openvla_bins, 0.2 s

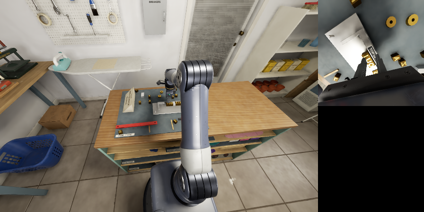R 74 -49 829, -1 66 75, 10 -75 65, 28. Base. Head -6 49. Camera 655, 0 -66 -75

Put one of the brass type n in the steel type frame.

142 112 138 126 174 181 72 128 128 128 128 128
